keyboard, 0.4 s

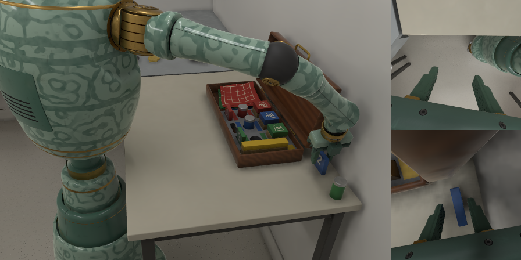R 401 688 869, 4 96 28, 98 -9 16, 40. L -347 534 1317, 0 100 1, -4 1 -100, 60. Base. Camera 1537, 1 56 83, 100 -1 0

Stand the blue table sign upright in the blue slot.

R> d1 f5 w1
